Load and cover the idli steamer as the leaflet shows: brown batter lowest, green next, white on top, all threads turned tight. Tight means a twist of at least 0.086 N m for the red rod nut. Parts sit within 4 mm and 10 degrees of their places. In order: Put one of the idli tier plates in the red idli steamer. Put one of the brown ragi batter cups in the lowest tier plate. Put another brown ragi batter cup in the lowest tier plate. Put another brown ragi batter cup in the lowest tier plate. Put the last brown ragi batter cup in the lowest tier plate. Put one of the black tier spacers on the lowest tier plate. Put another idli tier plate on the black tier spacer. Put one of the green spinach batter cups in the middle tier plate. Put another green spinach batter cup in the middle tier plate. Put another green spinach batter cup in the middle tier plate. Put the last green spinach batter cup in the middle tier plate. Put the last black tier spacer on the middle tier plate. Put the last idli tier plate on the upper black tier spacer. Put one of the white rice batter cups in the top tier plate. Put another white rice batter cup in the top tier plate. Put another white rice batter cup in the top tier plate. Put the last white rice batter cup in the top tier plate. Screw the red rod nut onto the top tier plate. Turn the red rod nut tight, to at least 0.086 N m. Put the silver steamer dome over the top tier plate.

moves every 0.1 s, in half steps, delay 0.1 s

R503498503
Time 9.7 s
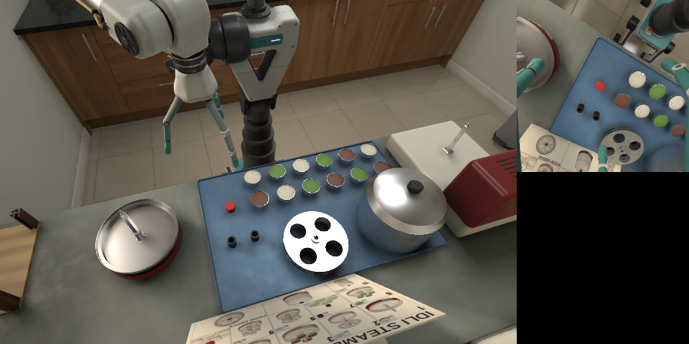C552 R468623370500600500596500527175t500404700i583548700m417548700e395534419

R501492504e504488510
R501476504e518456530
R502456506e531424545
R502438506497500500500e539406551
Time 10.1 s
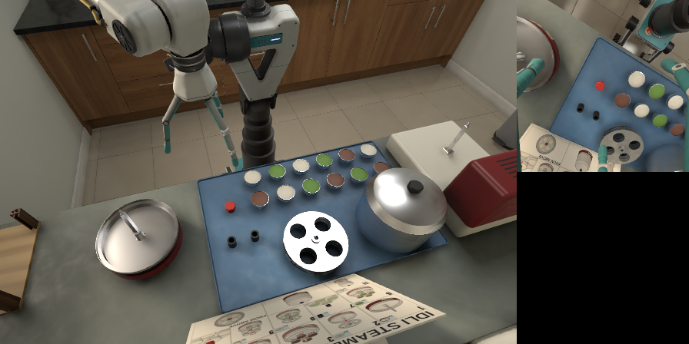C552 R468622370500600501596500528175t500404700i583548700m417548700e396532420

R501430504e542400548
R501432502e540404539
R500444500500500500500e528418520
R502464499e515440502
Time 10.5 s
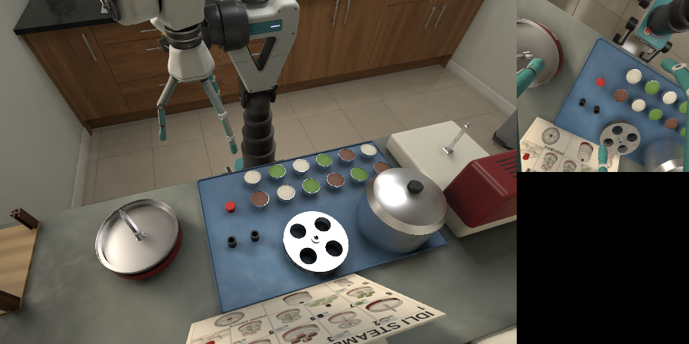C552 R468611370500600500596500528175t500404700i583548700m417548700e404516428

R502482499e505470493
hold
hold
R501496502500500500500
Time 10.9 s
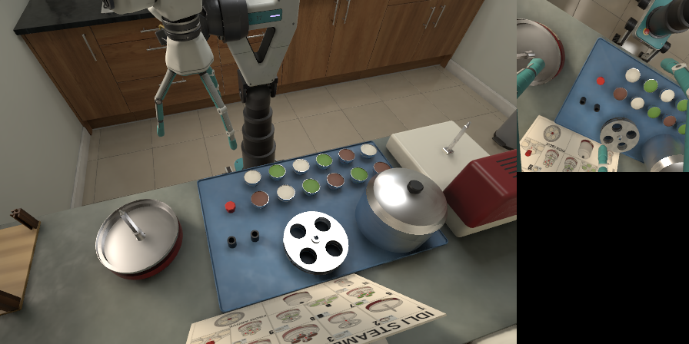C552 R468609370500600500596500528175t500404700i583548700m417548700e406508428

R501496504
hold
hold
B497504502
B489513507
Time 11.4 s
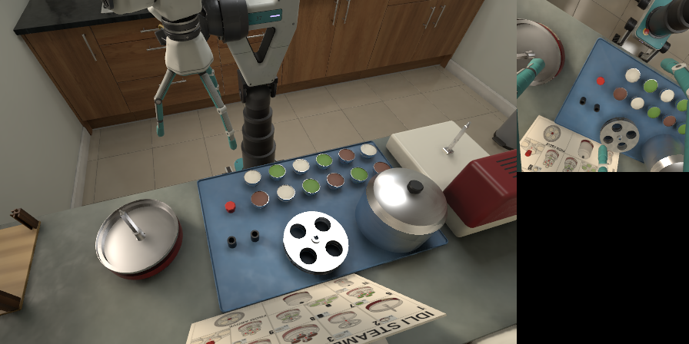C552 R468608370500600500596500528175t500404700i583548700m417548700e406508428

B479525513
B470535517
B466541520
B466541521
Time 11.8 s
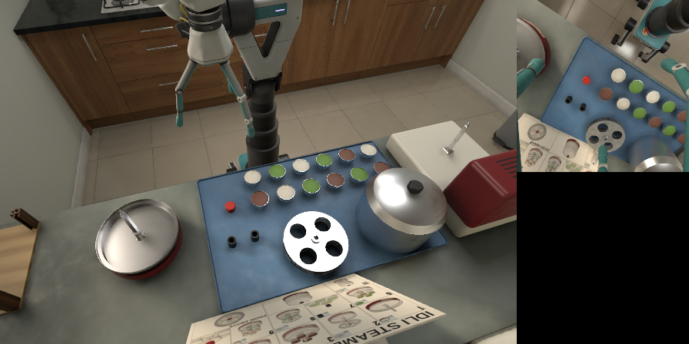C552 R480609381501600501595499531175t500404700i583548700m417548700e415508436

B470535518
B477525513
B487512508
hold
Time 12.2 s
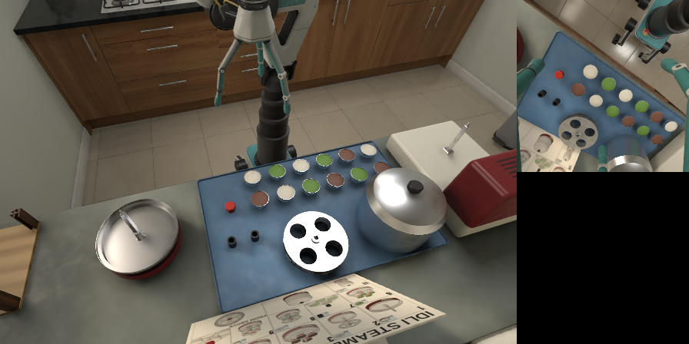C552 R498608397499600500593501536175t500404700i583548700m417548700e428508448

hold
hold
hold
hold
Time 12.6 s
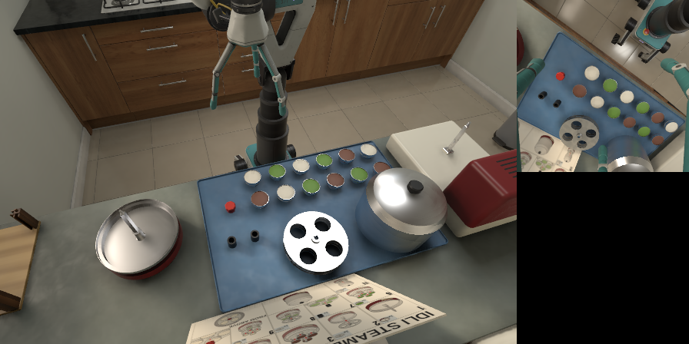C552 R494609395501600501593499536175t500404700i583548700m417548700e427509448

hold
hold
hold
hold
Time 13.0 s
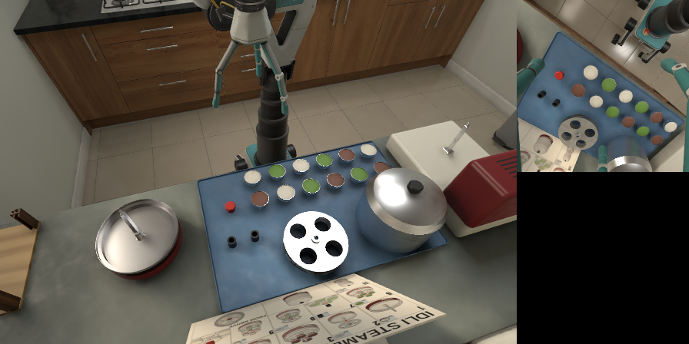C552 R496608396500600500593500536175t500404700i583548700m417548700e428508449

hold
hold
R500496503
R496494501499500498500
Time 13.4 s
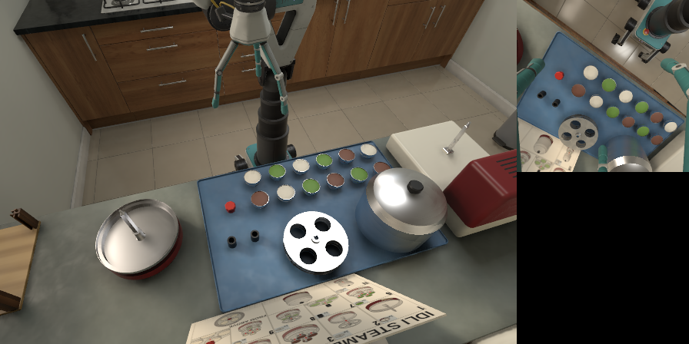C552 R495608396500600500593500536175t500404700i583548700m417548700e428508449

R490490498497498497500
R482486495496496495500
R475484493495494494500
R467480489495494494500
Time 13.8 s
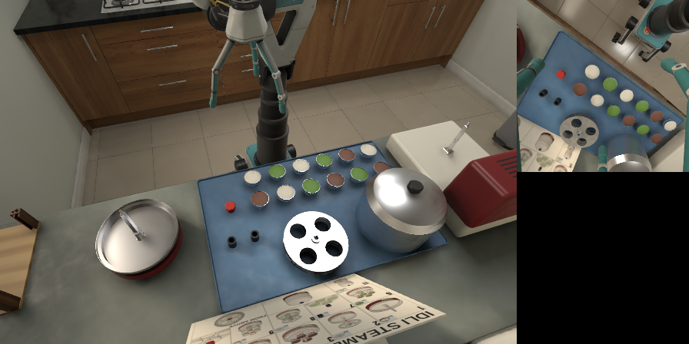C552 R494607395502600499593499537175t500404700i583548700m417548700e426509450

R460478487495492491500e445528525
R454476487494490490500e437534528
R448476487492488488500e427544532
R444476488491486487500e420554533
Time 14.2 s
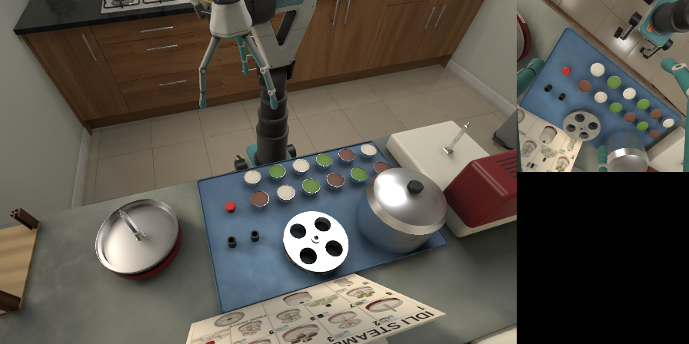C552 R487604392507600496591495542175t500404700i583548700m417548700e418513453

R441480488490482485500e416564531
R440484486488480484500e412574530
R440488489488476484500e412584527
R443494489487474482500
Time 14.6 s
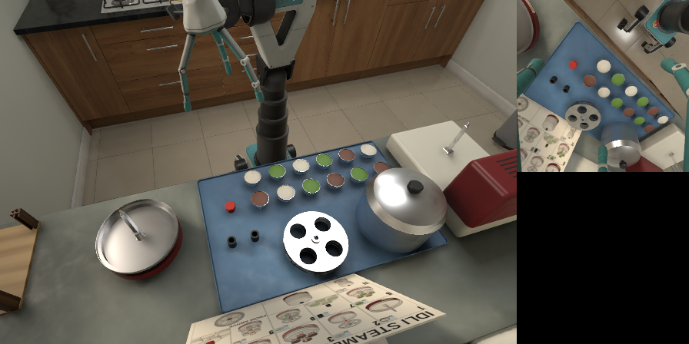C552 R478601390517598492586490551175t500404700i583548700m417548700e405522459

R447502488487470482500
R454510487487466482500
R463516488487462482500e427624495
R475522487484458482500e436632484
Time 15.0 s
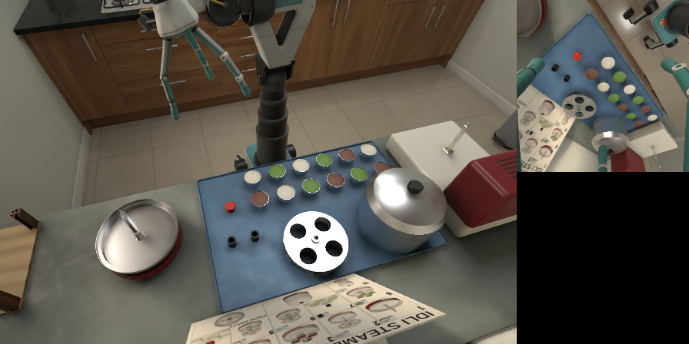C552 R470601387529595489575485565175t500404700i583548700m417548700e392537462

R488526486483452483500e444638472
R505530485481448485500e459638456
R521532482478444487500e471636446
R537532481477440489500e486632432
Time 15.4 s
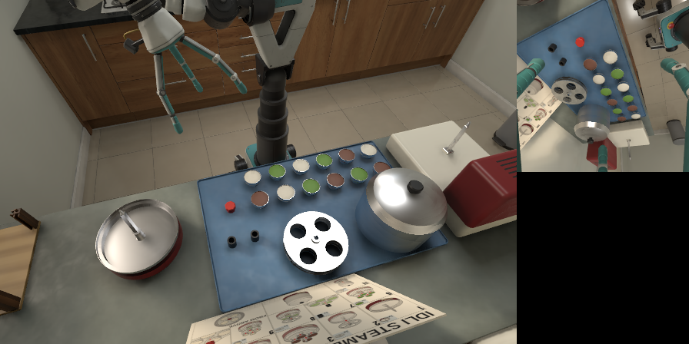C552 R469605385541590489554486583175t500404700i583548700m417548700e382558458

R552530481474434491500e500624421
R568524480472430492500e516608409
R582518479469428495500
R592514481469430498500
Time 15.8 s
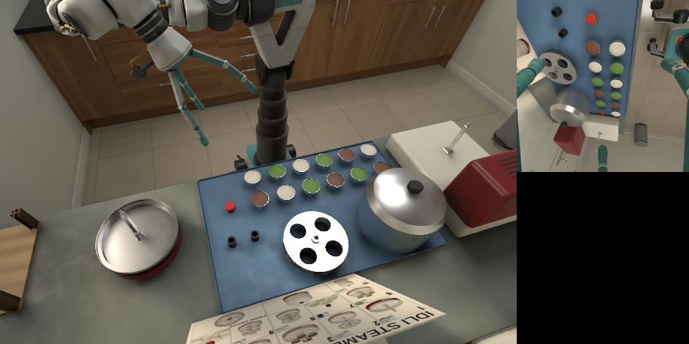C552 R477610381550587493520497598175t500404700i583548700m417548700e382579446

R593510488479444500500e548558400
R592508496491460502500
R589506502500474506500e554508416
R586504504502480509500e553488424
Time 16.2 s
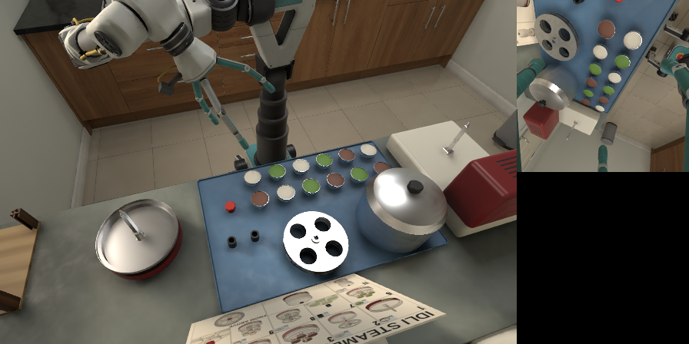C552 R491612379551586499490507599175t500404700i583548700m417548700e390591428

R583500507502484514500e553470430
R576496511506494516500e557458434
R562500513513508521500e552456444
R549502513515518524500e547452454
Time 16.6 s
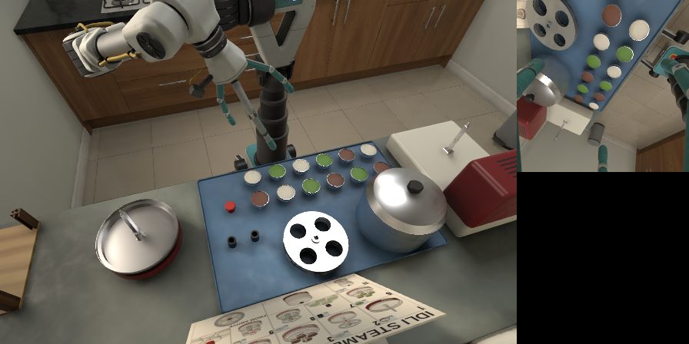C552 R503613380545589505482503598175t500404700i583548700m417548700e400588414

R540502513515524524500
R533500511512528526500
R526498509510530526500
R519496507508530527500e535434482
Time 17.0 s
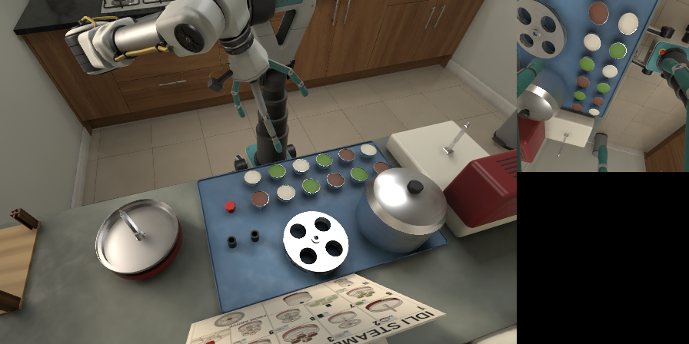C552 R509614382533594508496493600175t500404700i583548700m417548700e408582406

R514496504505530527500e529414493
R507492502502530527500e524412500
R502492499500528527500e526428499
R497490497498528525500e526440499
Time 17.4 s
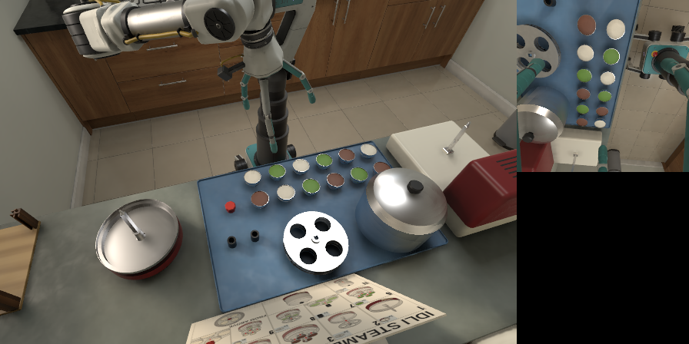C552 R510614382520598507513490599175t500404700i583548700m417548700e414570403

R495490497497526521500e520446504
R492488497496524520500e515454505
R492488497496524517500e514458507
R492488497495520515500e514462507
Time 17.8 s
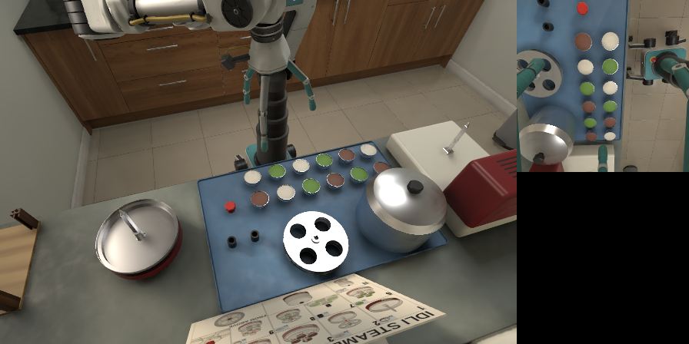C552 R508613381509600504528494596175t500404700i583548700m417548700e419561403

R492490497496518514500e511468506
R493490498496514511500e507474508
R493492498497512508500e507482505
R494494500497508505500e501490504
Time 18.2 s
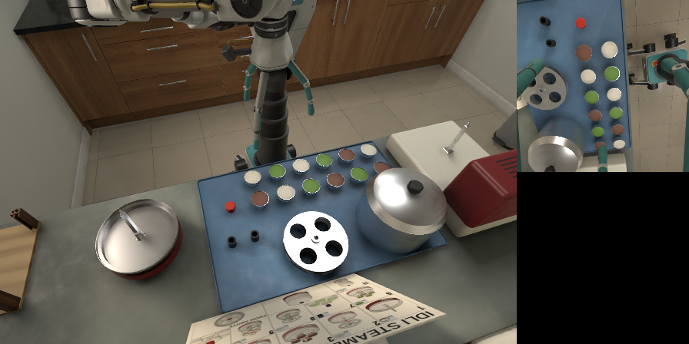C552 R506612379502600501537498593175t500404700i583548700m417548700e421555404

hold
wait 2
R503498503
hold
hold
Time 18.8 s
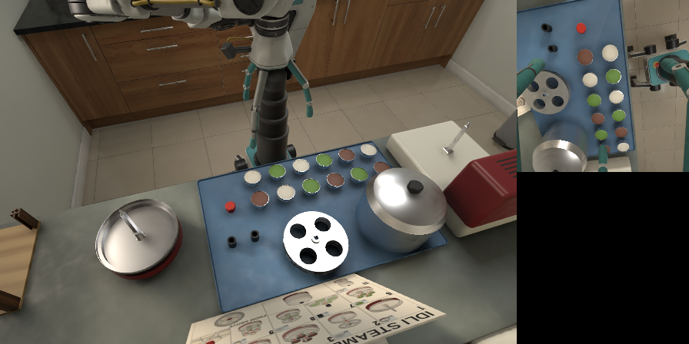C552 R506612379500600500540500592175t500404700i583548700m417548700e422553404

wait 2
R502496506
R504496507
hold
R504496505
hold
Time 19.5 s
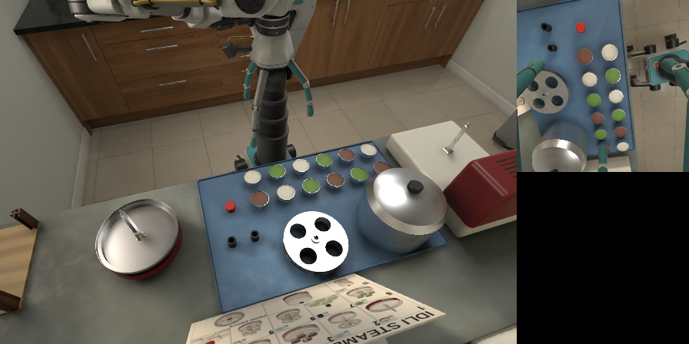C552 R506612379500600500540500592175t500404700i583548700m417548700e422553404

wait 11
R504502499t500504500i497498500m503498500
R508508493t500509500i492495500m508495500
R512518484t500512500i490494500m510494500
R519528476500502503500t500511500i490495500m510495500
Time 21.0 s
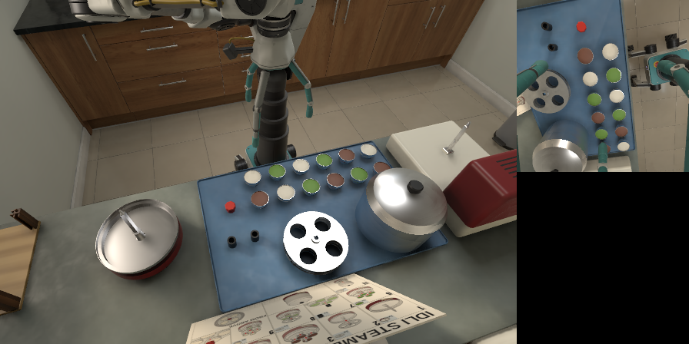C552 R507612379501600500540500592165t500411700i577544700m423544700e422553404

R527538463t500511500i490495500m510495500
R533546453t500511500i490495500m510495500
R538556446t500511500i491494500m509494500
R539562439t500511500i491494500m509494500
